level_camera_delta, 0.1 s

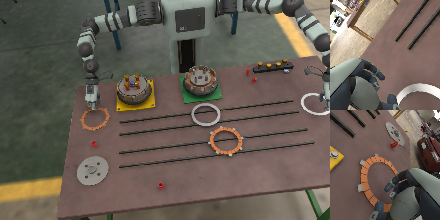R -421 1028 878, 0 100 1, -16 1 -99, 14, tips 14 21 90, 14 58 91, 5 36 63, -8 34 55. L 598 992 778, 0 100 0, -4 0 100, 20, tips 14 -17 90, 14 -63 91, 5 -37 62, -8 -34 56. Base. Camera 1052, -7 78 63, 100 9 0

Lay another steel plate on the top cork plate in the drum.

R500500500500500500500t500500500i500500500m501500500r500500500 L516525493500495500499t500500499i500504500m500501501r500500499 B500500500
